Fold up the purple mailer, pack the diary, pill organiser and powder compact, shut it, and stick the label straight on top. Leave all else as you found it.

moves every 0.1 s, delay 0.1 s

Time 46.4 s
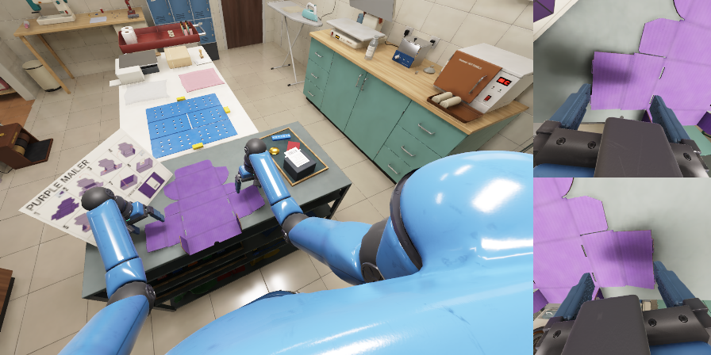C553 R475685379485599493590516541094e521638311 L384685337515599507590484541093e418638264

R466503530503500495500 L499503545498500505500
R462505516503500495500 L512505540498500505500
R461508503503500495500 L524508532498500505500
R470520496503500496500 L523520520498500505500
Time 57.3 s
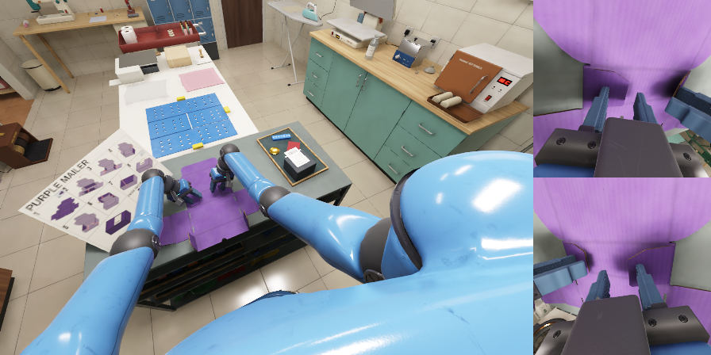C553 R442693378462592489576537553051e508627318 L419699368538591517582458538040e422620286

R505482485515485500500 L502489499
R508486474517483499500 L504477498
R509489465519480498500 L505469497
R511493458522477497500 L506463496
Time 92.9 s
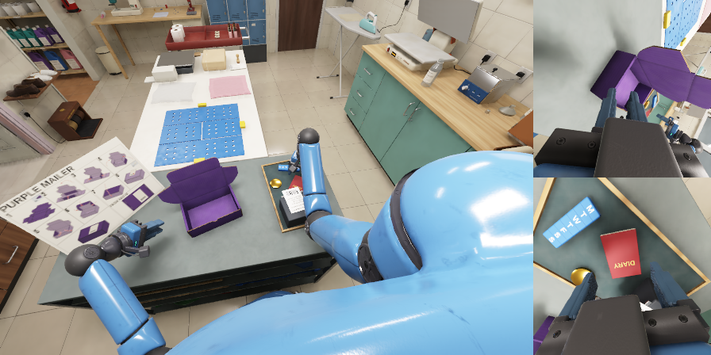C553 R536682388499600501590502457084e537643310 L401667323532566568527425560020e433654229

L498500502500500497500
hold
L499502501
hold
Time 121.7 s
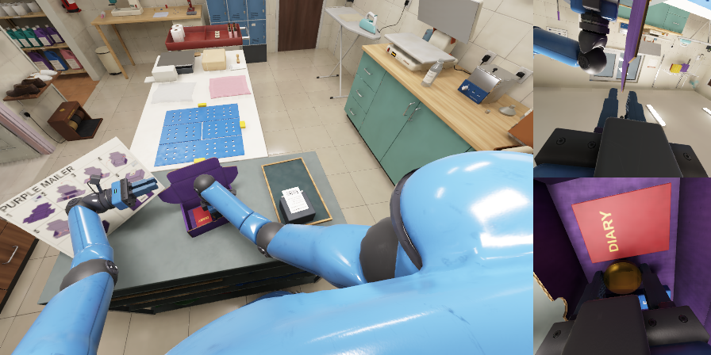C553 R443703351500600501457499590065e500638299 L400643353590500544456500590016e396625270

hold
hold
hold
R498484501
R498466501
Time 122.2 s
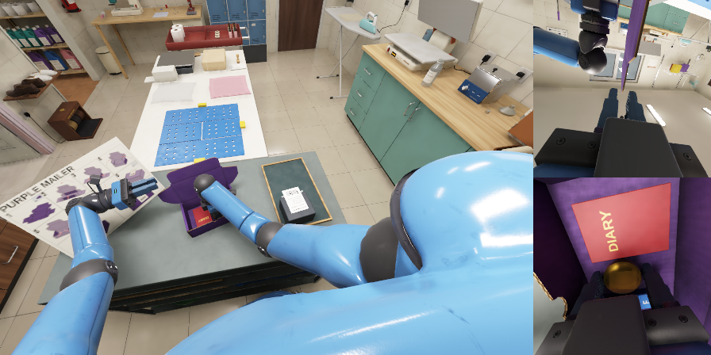C553 R443702351500600500457500590062e500639299 L400643353590500544456500590016e396625270

R498460501
R500462501500502500478
R508472502504514502500
R517485504509527505500
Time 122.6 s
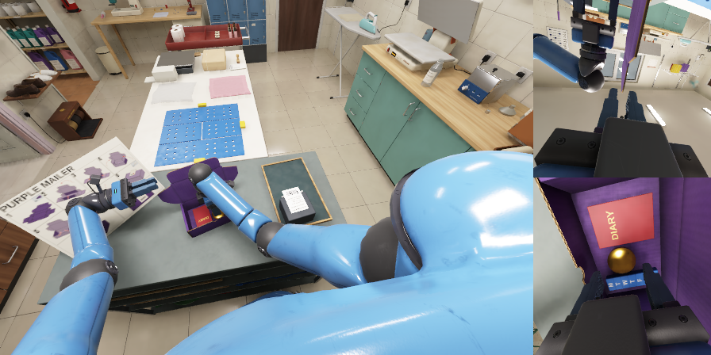C553 R444684352498600502460497592062e502640298 L400643353590500544456500590016e396625270

R522491505510533508500
R523492506509534510500
R523496507508534512500
R523502508508533513500
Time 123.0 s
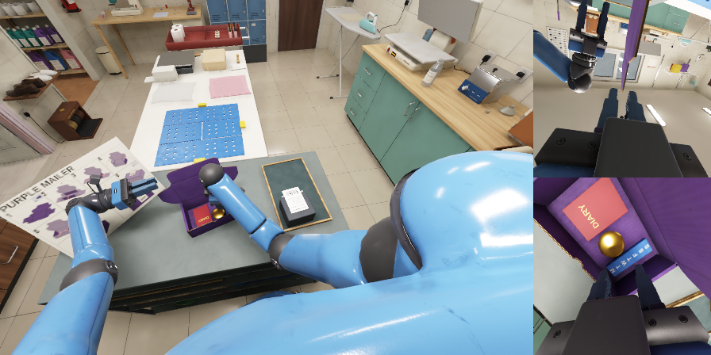C553 R454679354490598519511482598040e513647289 L400643353590500544456500590016e396625270

R522507510507532514500
R519512511506532515500
R512518511506531517500
R504523511506530518500
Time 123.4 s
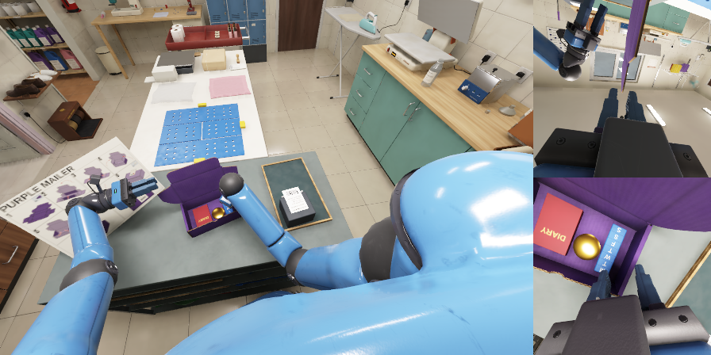C553 R464682358482591536560481578040e525652280 L400643353590500544456500590016e396625270

R498525511505530520500
R495524510504527520500
R495516506502516512500
R497507502500505504500
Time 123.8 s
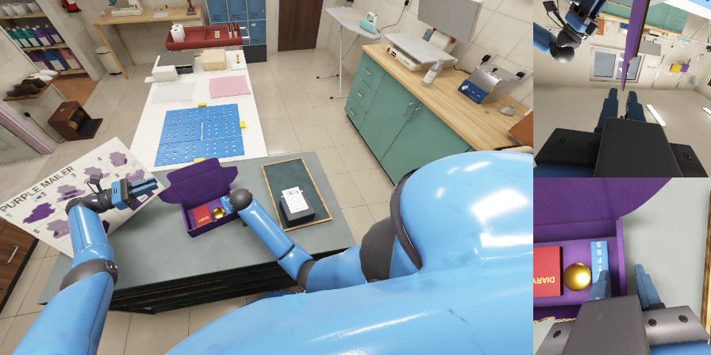C553 R464692362476582551589499545040e530653275 L400643353590500544456500590016e396625270

R498502501500501501500
hold
R498502500
hold
hold
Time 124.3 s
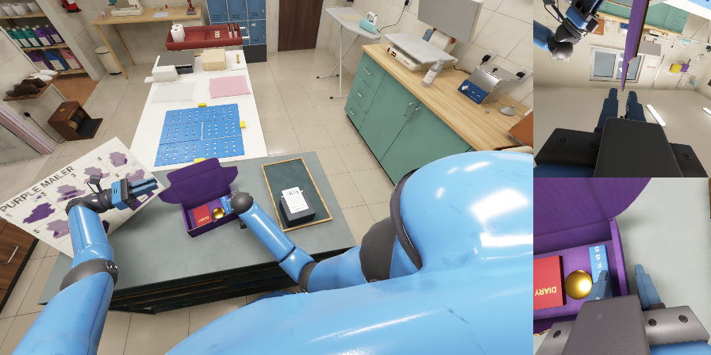C553 R463692362475582552590500543040e530653275 L400643353590500544456500590016e396625270

R499502500
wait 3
R498502500500500500469 L506503510499501499500
L515502516498501499500
L517502516
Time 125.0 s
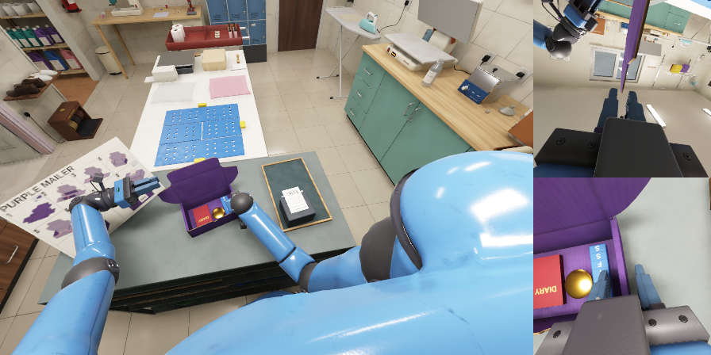C553 R464692362475582552590500543034e530654275 L404643356590500543457502590016e398625272

L515503512
L514503510500500499500
L512503509502500500500
L507504506515500507500
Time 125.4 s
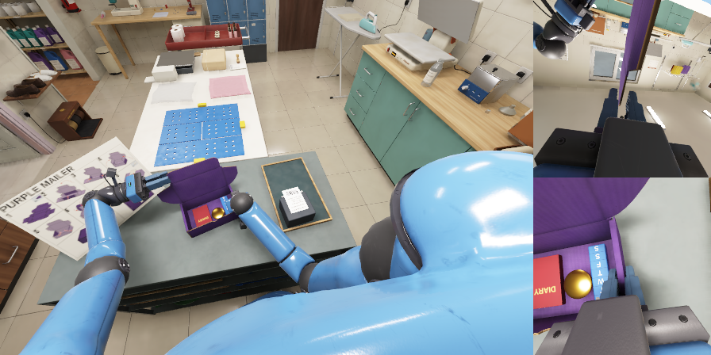C553 R463692362475582552590500543013e530654274 L412643360590500543457497590016e402627272

R498501501500500499496 L501504502528500514500
R498501501500500499504 L499504498533500516500
L501504493534500516500
L502506491535500516500
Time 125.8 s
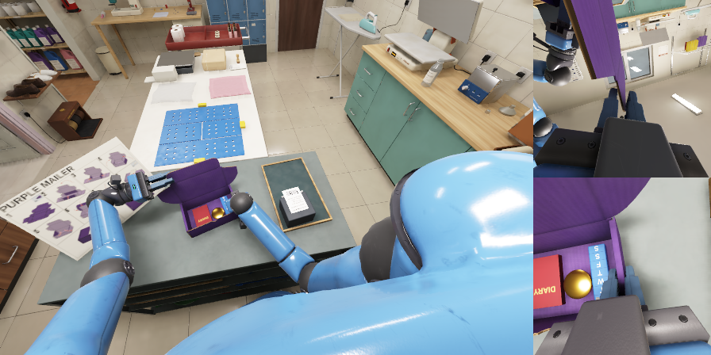C553 R463692362475582552590500543013e530653274 L413643358590500544462450578017e404630270

L503508491534500517500
L502510491534500517500
L501513493534500517500
L501515495534500517500
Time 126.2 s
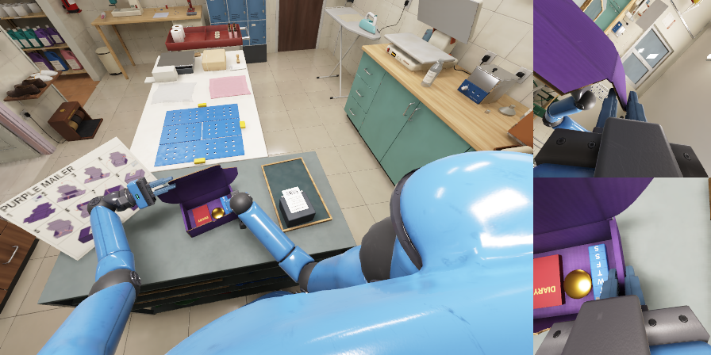C553 R463692362475582552590500543013e530653275 L415646353590500544483407534017e407635266

L500517496534500517500
R499502501 L499517497534500517500
L499518498534500517500
L498518500534500517500
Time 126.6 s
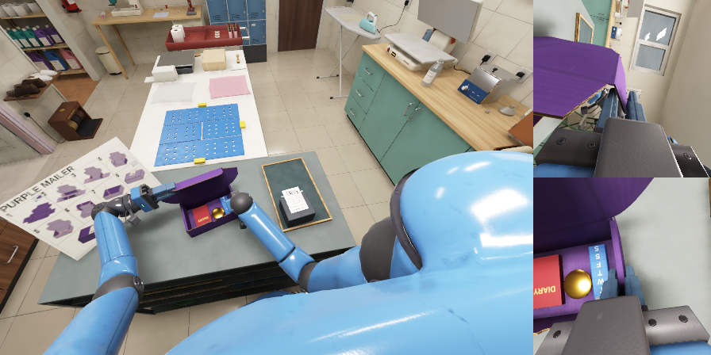C553 R463692362475582552590500543013e530653275 L416651351590500544509402482017e408636264

L497519502534500517500
L497519504534500517500
L496518506534500517500
L494517508534500517500
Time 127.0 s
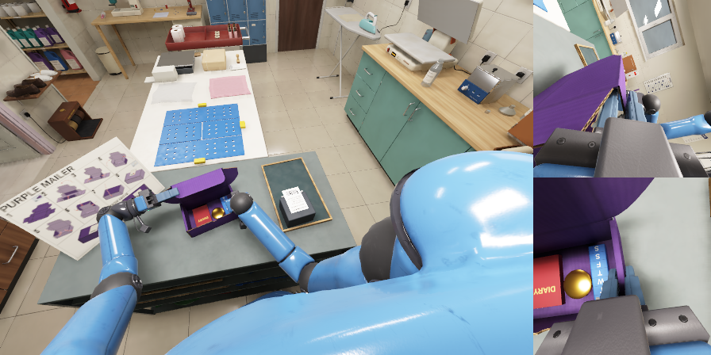C553 R463692362475582552590500543013e530653275 L416657352590499544531430436016e406634266

L494515509528500515500
L496508504501500502500
L499500499473500487500
L500494497460500481500
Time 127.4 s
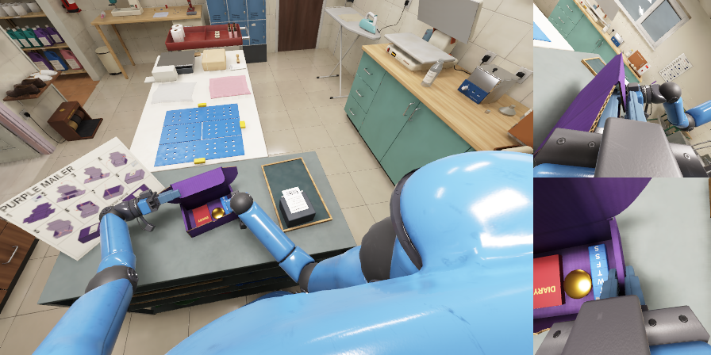C553 R464692362475582552590500543013e530653274 L416658352590500544530428437016e406633267

L500491498457500480510
L499490499456500479500
L498489501457500479500
L497489503458500479500
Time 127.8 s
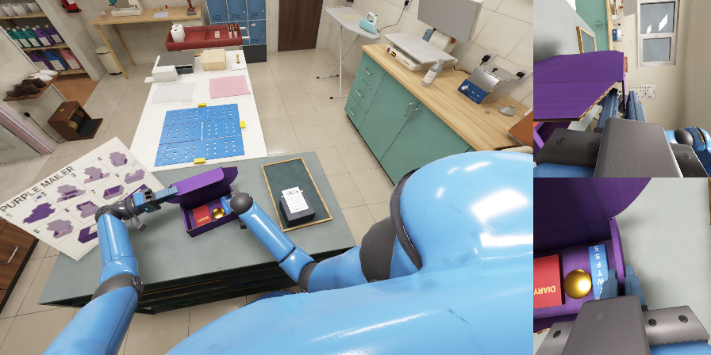C553 R464692362475582552590500543013e530654275 L416651351590501544499400503025e408636264

L495490503460500480500
L485495498475500488500
L474500491492500496500
L469503488
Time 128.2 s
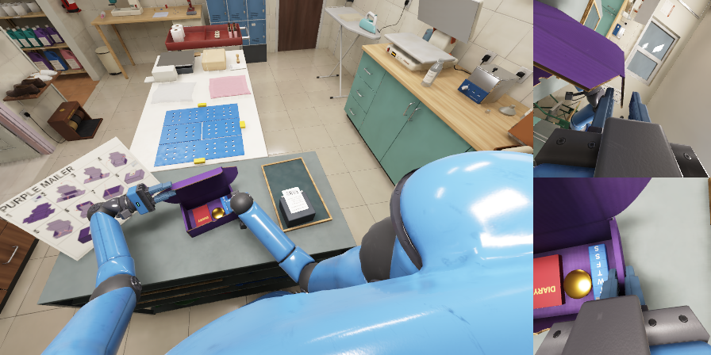C553 R463692362475582552590500543013e530653274 L409649348590501544484407533026e405635263

L470503489
L481503494
L492503500
hold
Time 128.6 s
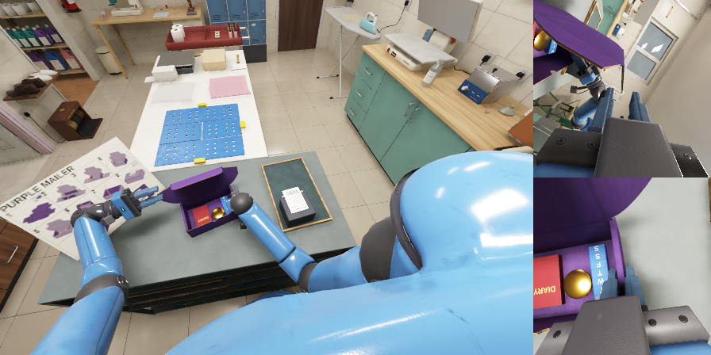C553 R464692362475582552590500543013e530654275 L403649345590500544484407533026e401633263

hold
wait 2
L498503502
hold
hold
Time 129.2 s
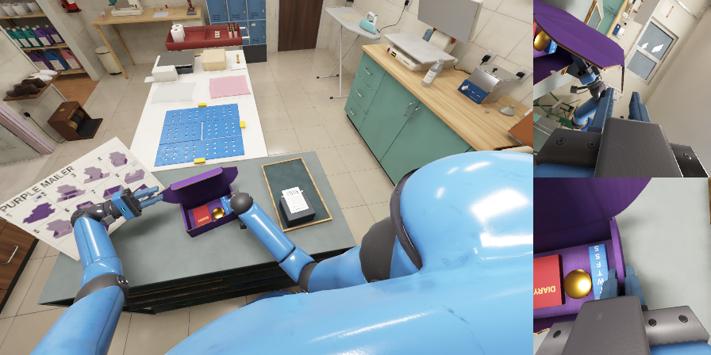C553 R464692362475582552590500543013e530653274 L404649346590500544485407533026e401633263

L498503501
hold
hold
R498502500500500500527 L486505492502500514474
R499499500499499500500 L474509483505500529500
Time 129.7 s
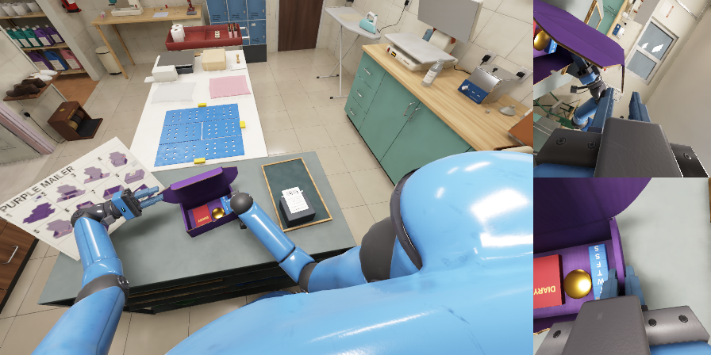C553 R463692362475582552590500543013e530653274 L402649344590508544493405532026e401634261

R502486496494497503500 L468513483506501535500
R506472493490494506500 L470516489505503535500
R511469497488492506500 L477521505504506534500
R516472504487492506460 L485525520503508534500
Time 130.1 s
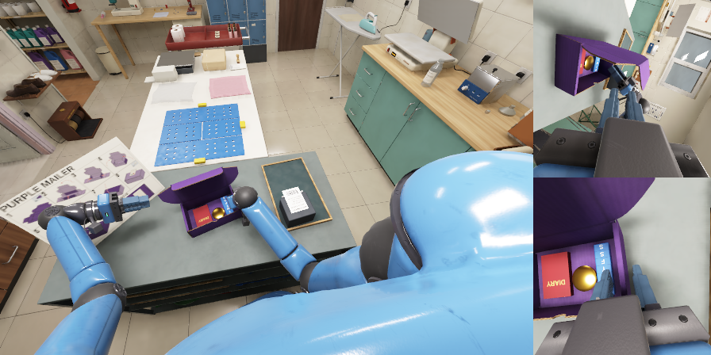C553 R467682360466585539586512550040e531653277 L390655340576549542544413522000e400634261

R519479512487493506500 L489526528502509534500
R522484518488493506500 L491524528501509531500
R522486522488493506500 L494515518500506519500
R519487524488493506500 L496506507
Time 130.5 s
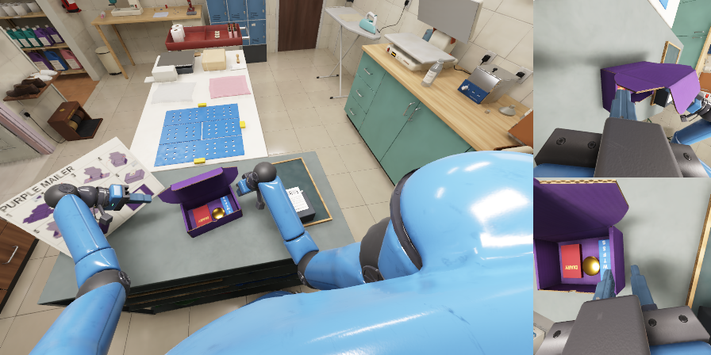C553 R475674365455587521579528554013e529651287 L388663349555575536577437513000e402631267

R510488527489493506500
R501488530489493506500
R491490532488493506500
R484492532488493506500
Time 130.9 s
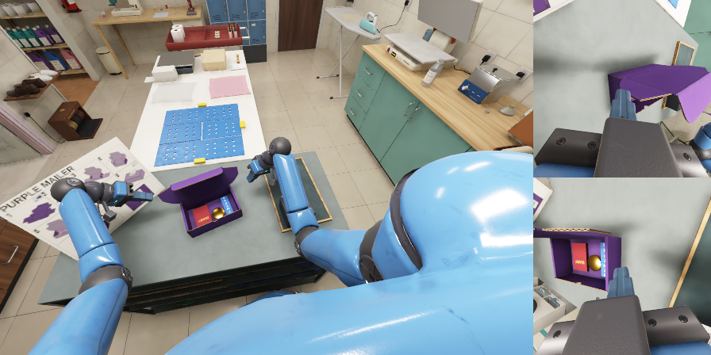C553 R479668378445584500569545556000e527643308 L387663349553577536578439513000e402631268

R480493531488493506500
R481494529489494506500
R488496517493496503500
R495500505
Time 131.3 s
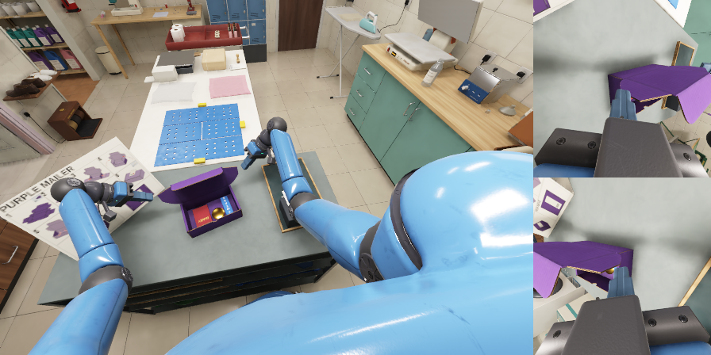C553 R472664390439577480559561554000e524630325 L387664349554577535578439513000e402631267

hold
hold
hold
hold
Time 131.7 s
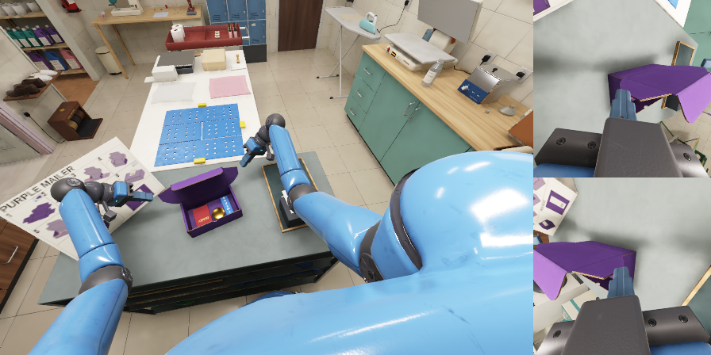C553 R471664390439577479558561554000e523630326 L387663349554577536578439513000e402631268

hold
R499502502 L498503502
hold
hold
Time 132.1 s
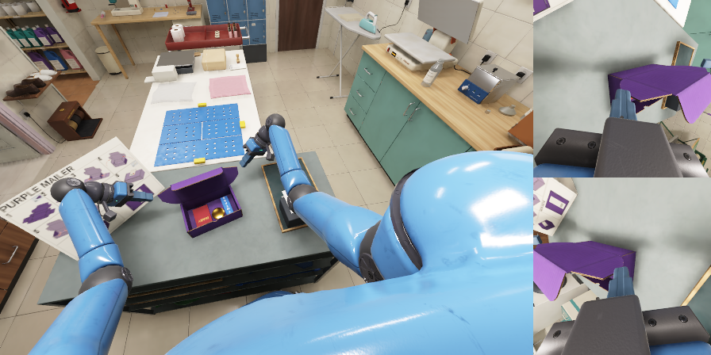C553 R472664390439577479559561554000e523630326 L387664349554577535578439513000e402631267

hold
R490502495500500501500 L507503504
R484502488501501501500 L516503505
R490502483 L516503497500501500500
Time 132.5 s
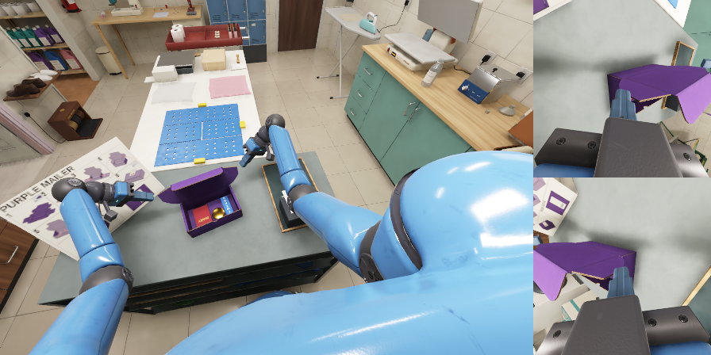C553 R469664388439576480558561554000e523632323 L390664350554577535578439513000e405632267

R499502481500500500500 L513502488
R500502478 L515502485500500500500
R497502476 L519502487
R492502476 L522503491
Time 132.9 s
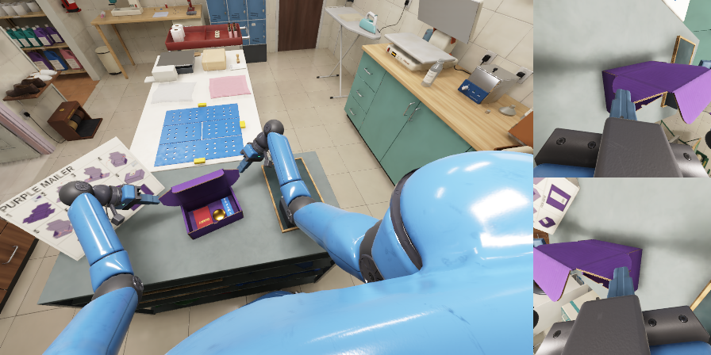C553 R470664380439577481559560554000e524638315 L396664345552577535579440513000e410638261

R490502478 L521503494
R487502480 L520503497
R485502483 L520502500
R481502488 L519502506
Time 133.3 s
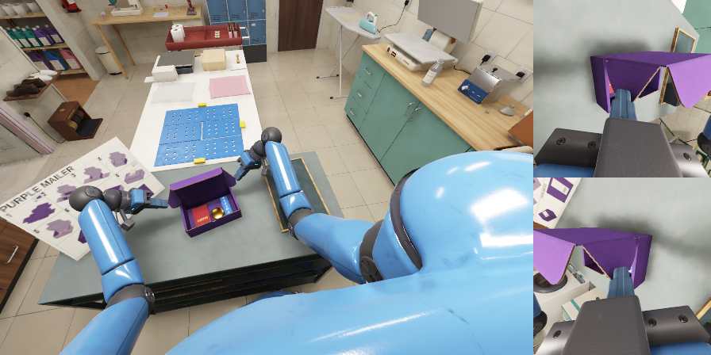C553 R465664369439577481559561554000e523642309 L407664342553577535579440513000e416642258

R479502493 L517502511
R484502498 L510503510
R493502502500501501500 L501503506500499499500
R510500509499508502500 L483501497501493498500
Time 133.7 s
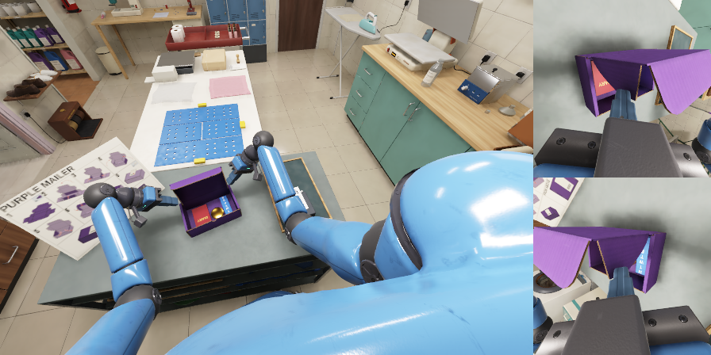C553 R459664368438576481558561554000e521642308 L413664345553577535579440513000e418642259

R526499517498514503500 L468500489501486497500
R530500520498517503500 L463500488502483496500
R526501519498517503500 L467501492502483497500
R515502513499510502500 L480503496501490498500
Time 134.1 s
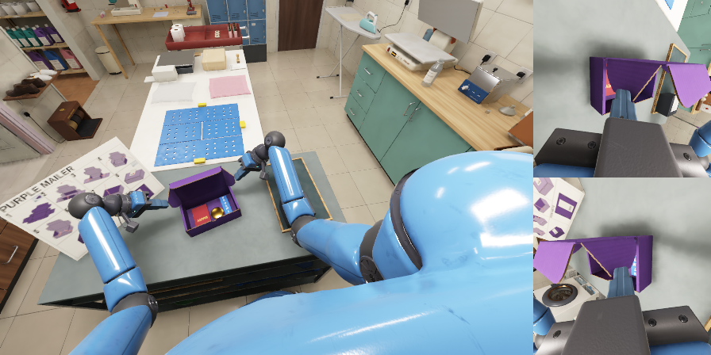C553 R470663374432573492566565539000e528644305 L400663341548574548572436527000e416645252

L492502500500497499500
L497503502
hold
hold
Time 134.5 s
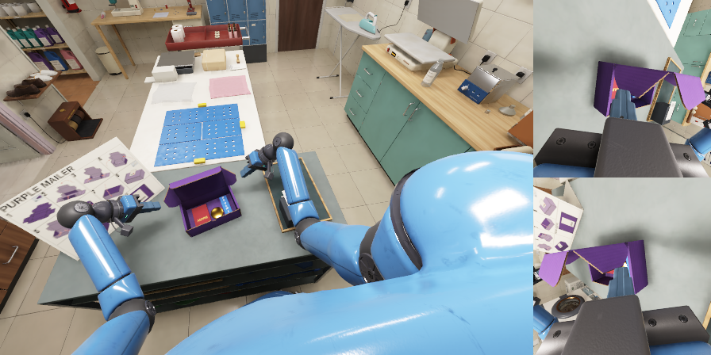C553 R473664376431572496567566535000e529645305 L397664340546573551569435531000e416645251

hold
R499500500 L499501499
R499500500 L499501499
R498500500
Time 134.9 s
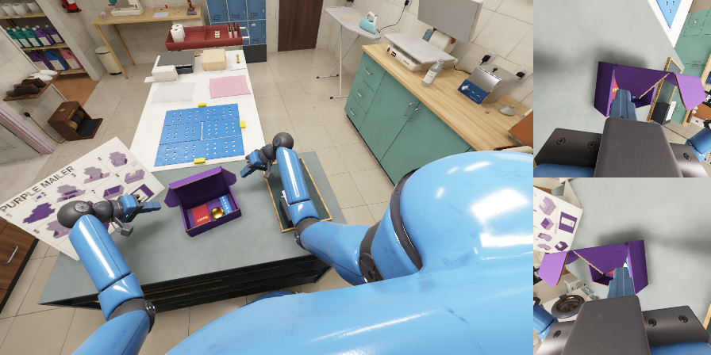C553 R473663376431572496567566535000e529645305 L397663340546573551569435531000e416645251

hold
hold
hold
R488502513500502499500 L492502517500499500500
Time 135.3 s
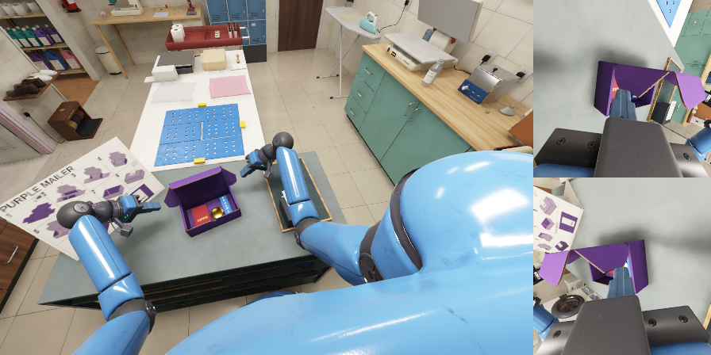C553 R473663376431572496567566535000e529645305 L397663340546573551569435531000e416645251

R477503524499503499500 L488502532
R470503517 L499502533500499499500
R468503504 L513503527
R474502495 L518502516
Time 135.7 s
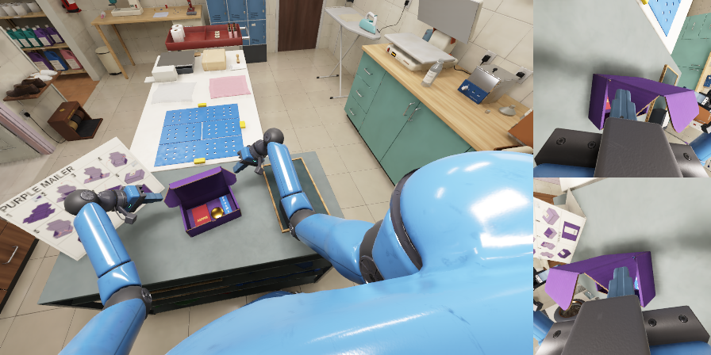C553 R460664381432573497568566533000e524641310 L400663353546573551568434532000e414641258

R482500491 L516501507
R485500490 L516501504
R483500490 L516501506
R488502493501500501500 L510502504501500500500
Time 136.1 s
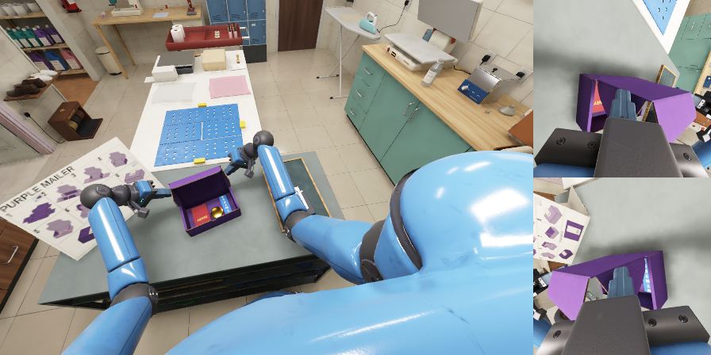C553 R454663378432573498569565533000e521641309 L406663355545573552569435532000e416642260

R495503495502500501500 L505504500502500501500
R499505489507500504500 L507505494507501503500
R502506482512499507500 L510507487513501505500
R504508478514498508500 L512509483515501506500
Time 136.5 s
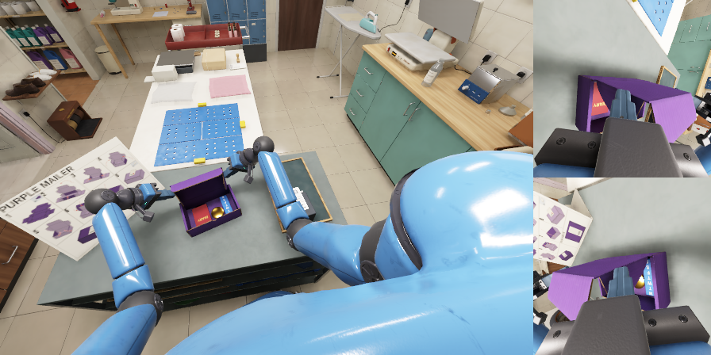C553 R457665373427568508565564541000e525646300 L408664350540568562573436524000e421647251

R503510479514499507500 L512512483515501506500
R501513482514499507500 L510514486514502506500
R500515483514498507500 L509517488514502506500
R500518485513498507500 L509519489514501506500
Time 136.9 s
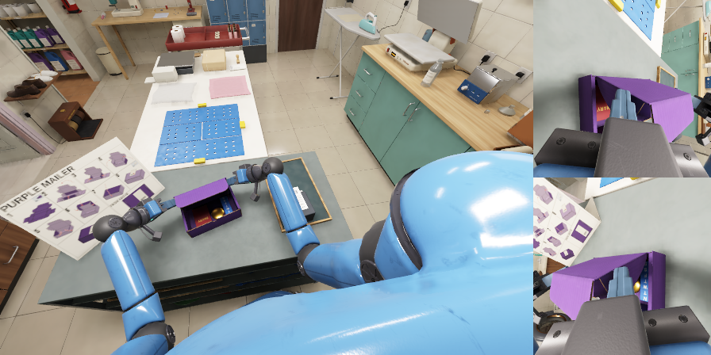C553 R460668367420556523558560556000e531652284 L411668344533556576580440509000e430652236

R500520485513498507500 L508522490514501506500
R499522487514499506500 L508523492514502506500
R497523489514499506500 L507525494513501506500
R497526491513498506500 L506527496513501506500
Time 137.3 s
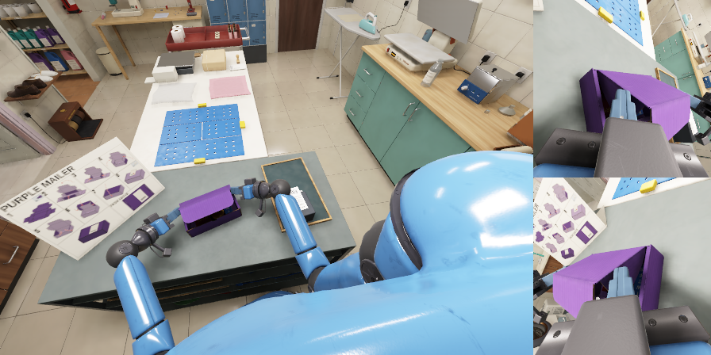C553 R462675362416543533553552567000e537654270 L413674339528543586585447498000e439654224

R497526492511498506500 L505528497511501505500
R496518495506499503500 L504519499506501503500
R497509499 L500510500
R508504505 L488505496
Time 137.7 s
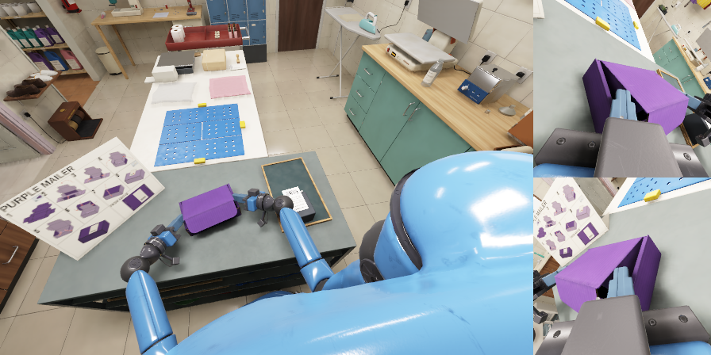C553 R463681360414534537550548573000e539654265 L414681337526534590588452492000e442654220

R520503511 L476504491
R516502509 L480503493
hold
hold
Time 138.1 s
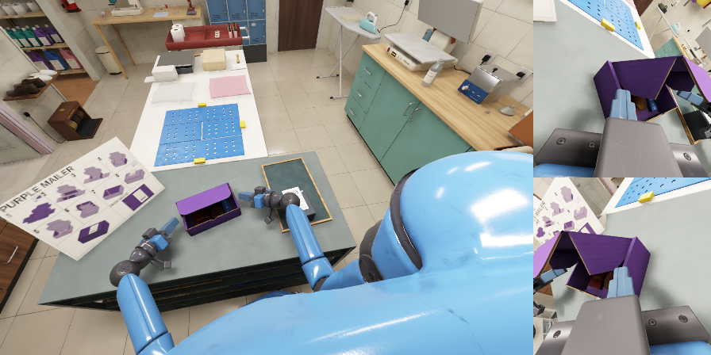C553 R469681363413535536549548573000e539654265 L408681334527535590587452492000e441654221

hold
R496498523506494489500 L495482499497505514500
R493496545512488477500 L492462498493511527540
R489497553513485473500 L492455499491513531540
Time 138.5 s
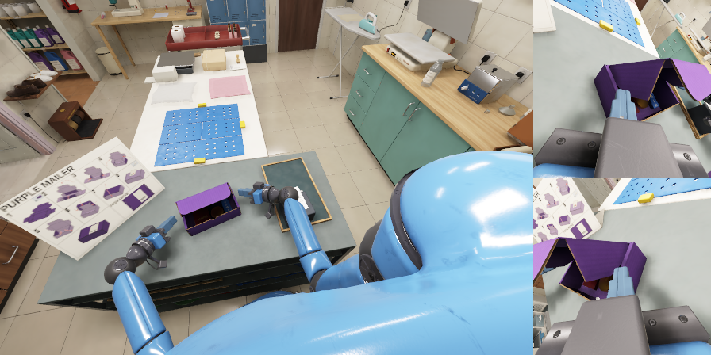C553 R467680375418549531548528583000e535654278 L407670333526548584596476484000e439654223

R483501551512483474500 L496456501491515531540
R473506544512481475500 L510461504491517530540
R464511533511480475500 L524468507491518528540
R457514517510478476500 L535479511490520527540
